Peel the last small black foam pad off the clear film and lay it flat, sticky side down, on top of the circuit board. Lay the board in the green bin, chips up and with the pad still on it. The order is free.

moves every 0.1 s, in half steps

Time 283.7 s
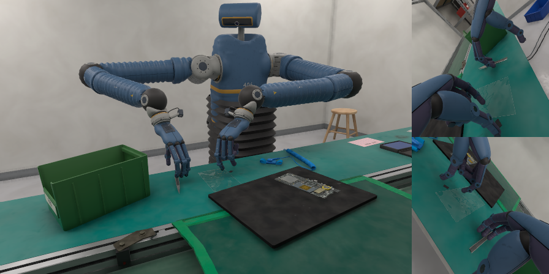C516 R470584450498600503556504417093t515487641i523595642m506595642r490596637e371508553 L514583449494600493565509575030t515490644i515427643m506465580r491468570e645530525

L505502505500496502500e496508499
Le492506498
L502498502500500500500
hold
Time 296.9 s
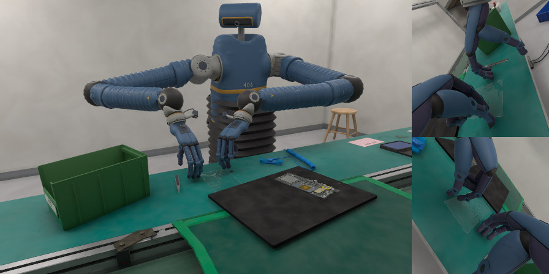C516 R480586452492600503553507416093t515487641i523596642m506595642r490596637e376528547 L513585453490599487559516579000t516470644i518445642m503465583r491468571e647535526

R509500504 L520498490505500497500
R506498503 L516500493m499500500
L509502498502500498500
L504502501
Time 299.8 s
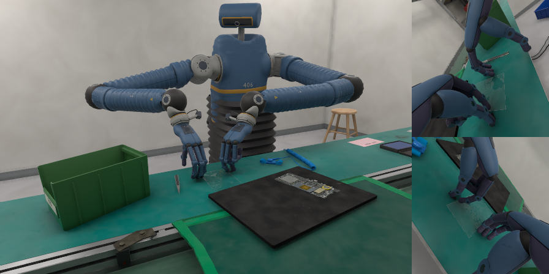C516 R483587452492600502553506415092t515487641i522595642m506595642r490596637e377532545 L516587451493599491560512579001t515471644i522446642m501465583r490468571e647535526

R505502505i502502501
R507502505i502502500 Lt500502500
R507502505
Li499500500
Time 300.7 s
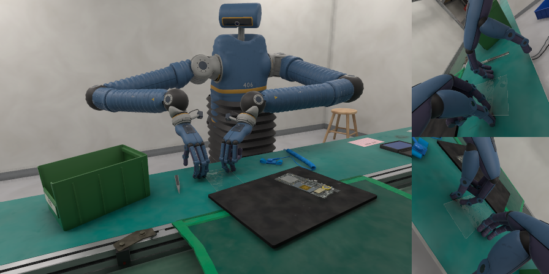C516 R484587453492600502553506415093t515487641i524597642m506595642r490596637e377533545 L516587451493599491560512579001t515472644i521445642m501465583r490468571e647535526

R488494500 L501498504498500502500e496500497
R478490496 L499494506495500503500
R471490492i499499500 L500490512493500505500
R469488490i499499500 L502490521493500505500
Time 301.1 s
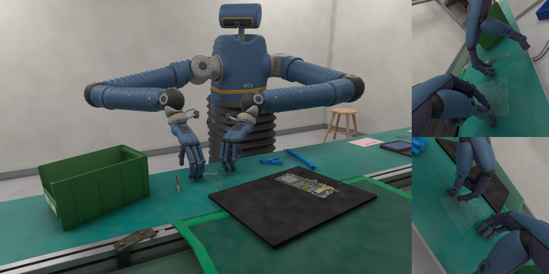C516 R481586452492600503553507416094t515487641i525597643m506595642r490596637e376529546 L516587451492599489559514579002t515472644i521445642m501465583r490468571e649535526

R473490493i499499499 L505496527495500503500r499501499
R486492497 L502500523t500499500
L495504515
R500498502 L489502506
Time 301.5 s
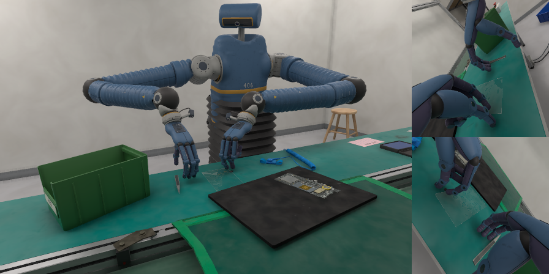C516 R477585450492600503553507416093t515487641i524596642m506595642r490596637e375525548 L516587455490598486559517579002t515472644i521445642m501465583r489469570e651537528

L486500499m499500500r501500500
L484500497
L484500497
L482500497i501500500r499500500
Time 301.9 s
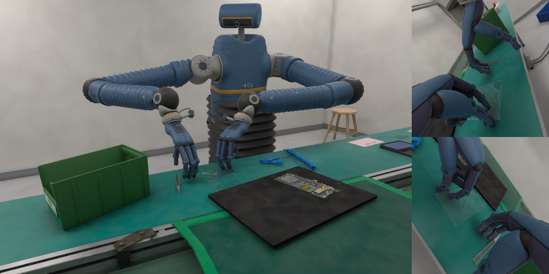C516 R476585450492600503553507416093t515487641i524596642m506595642r490596637e375525548 L513587454490599486559517579003t514473644i521446642m500465583r490469571e647537527

L482500497498500502500
L484500497t502498500r501500500e479502494
L487498495r501500500
L493494497t502497500
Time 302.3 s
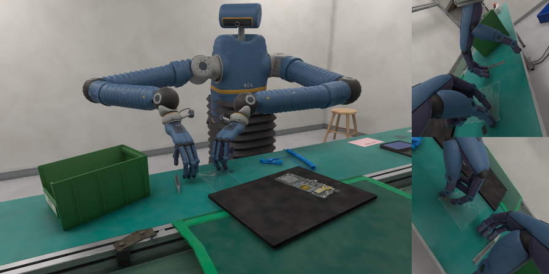C516 R476585450492600503553507416093t515487641i524596642m506595642r490596637e375525548 L509587453490598486559518579002t515473644i523446643m500465583r490469571e644536525

L500490500502500498500r499500500
L502482500512500492500t501498500
L500478498521500484500t500499500
L501478494527500479500t499501500i499500500
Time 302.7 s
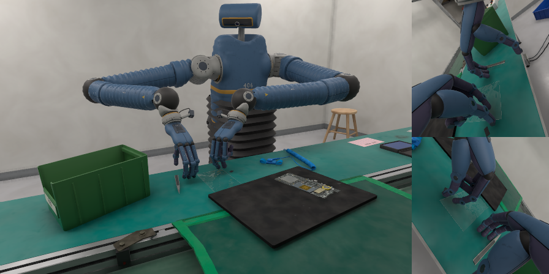C516 R476585450492600503553507416093t515487641i524596642m506595642r490596637e375525548 L509584453496600494560507580001t516471644i523446643m500465583r489469571e640531523

L508482491529500477500
L512488490531500478500
L514494489529500479500e438472486
L516498489529500479500
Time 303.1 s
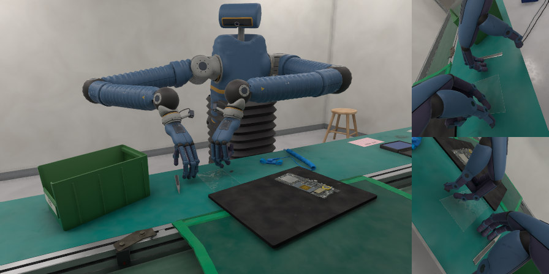C516 R476585450492600503553507416093t515487641i524596642m506595642r490596637e375525548 L512583451512598516559480578002t515472644i522445643m500465583r489469571e630523520

L514498489527500479500
L512502492522500482500
L509498496517500487500
L506496499
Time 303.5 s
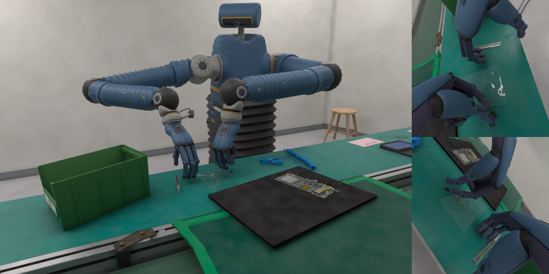C516 R476585450492600503553507416093t515487641i524596642m506595642r490596637e375525548 L515583450524591533555459573002t515472644i522445643m500465583r489469571e619520518

hold
Li501500500
L502496502m499500500
L502498500
L504504499
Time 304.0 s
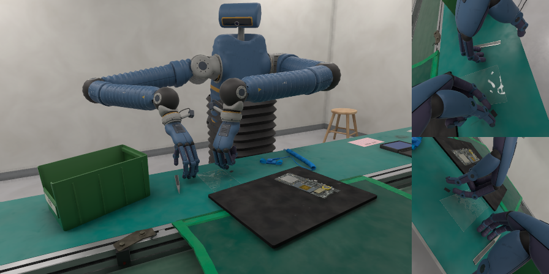C516 R476585450492600503553507416093t515487641i524596642m506595642r490596637e375525548 L516583450525591533555458573002t515472644i523445643m500465583r489469571e619520518

L506510499i499500500
L508510500
L506508501
L504506503
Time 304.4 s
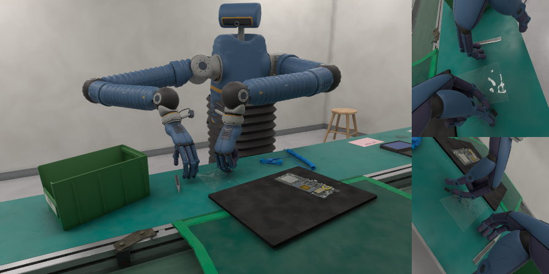C516 R476585450492600503553507416093t515487641i524596642m506595642r490596637e375525548 L517586449525591533555458573002t515472644i523445643m500465583r489469571e619522519

L502506502r499500500
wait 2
Li499498500
Li498498500
Li497498500
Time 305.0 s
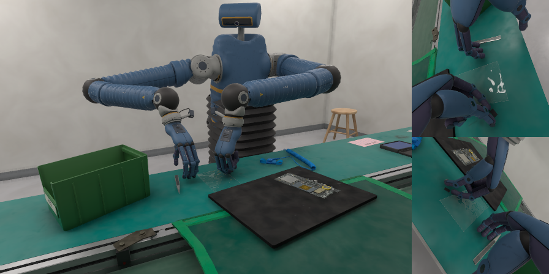C516 R476585450492600503553507416093t515487641i524596642m506595642r490596637e375525548 L517587449525591533555459573001t515472644i521446641m499465583r488469571e619523519

L502490502i497498501r501500500
L502484502498500500500i497499501
L499484506488500508500i499500500e516496501
L497486514476500518500i502501500
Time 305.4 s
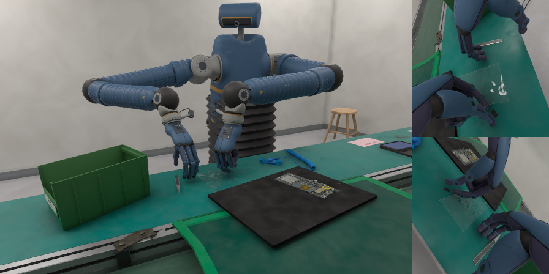C516 R476585450492600503553507416093t515487641i524596642m506595642r490596637e375525548 L516585450522594528556465575002t515472644i521444642m500466582r489469571e622521519

L499490516471500523500
L499492518471500523500i502501500m499500500
R502496502 L499496518471500521500
L497500518471500523500
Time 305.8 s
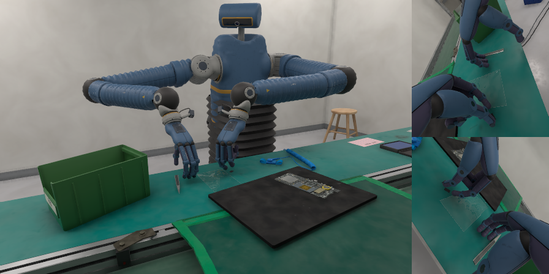C516 R477585450492600503553507416093t515487641i524596642m506595642r490596637e375525548 L515585452506600506560492580002t515472644i523445643m499465582r489468571e636524521

L497502518471500523500e548534517
L499504516473500521500e540536516
R509502506 L499504514478500518500
R518508510 L500504510483500513500i499500500
